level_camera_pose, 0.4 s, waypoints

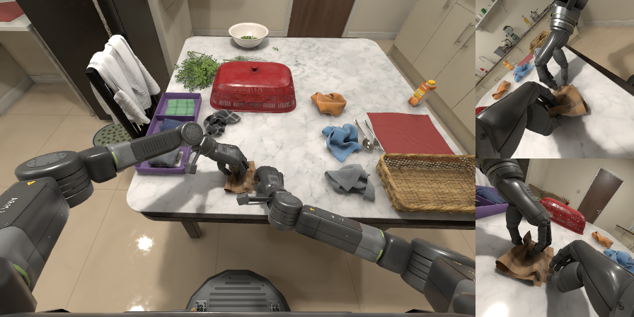R 66 622 360, -23 92 32, 11 -31 95, 12, tips 15 33 124, 21 60 126, 4 60 126, -13 61 122, -28 63 110. L -13 618 393, 15 99 0, -99 15 4, 16, tips 16 -36 122, 21 -65 124, 4 -68 124, -12 -66 122, -28 -68 110. Base. Head 0 52. Camera 641, 0 80 60, 100 0 0
R516655340477592532511469595012t500500500i500500500m500500500r500500500l500500500 L497655348515599500401515504016t500500500i500500500m500500500r500500500l500500500 B500500500 E500500

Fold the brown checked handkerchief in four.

R517656340477592532511469595018t498495501 L495655349517599499401517504021t499507503i501497502m500506501r500504500l500504500 E499499
